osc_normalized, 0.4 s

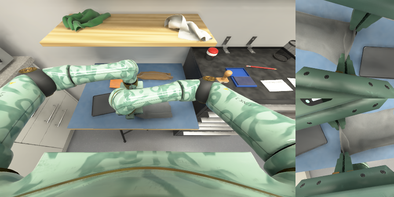R 340 75 897, 22 -2 -97, 5 -100 4, 3. L 430 74 892, -6 -4 -100, -5 100 -4, 3. Base. Head 0 58. Camera 127 0 1381, 53 0 -85, 0 -100 0

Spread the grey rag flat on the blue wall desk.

[0.001, -0.005, 0.000, -0.004, 0.010, 0.006, 0.90, -0.001, 0.000, 0.003, 0.006, -0.006, -0.007, 0.89, 0.000, 0.000, 0.000, 0.000, 0.000]
